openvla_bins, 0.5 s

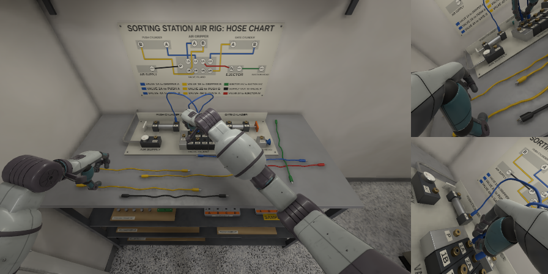R -73 -51 857, 2 36 93, -61 -74 29, 0, tips 19 49 152, 35 71 156, 8 62 152. L -417 155 660, 0 67 74, -1 74 -67, 35, tips 23 -20 140, 23 -96 141, 9 -54 93. Base. Head 0 45. Camera 665, 0 -71 -71

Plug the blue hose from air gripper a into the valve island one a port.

128 127 134 128 128 128 0 128 128 128 128 128 128 128 128 128 128 128 128 128 128 128 76 128 128 128 128 128 128 128 128 128 128 128 128 128 128
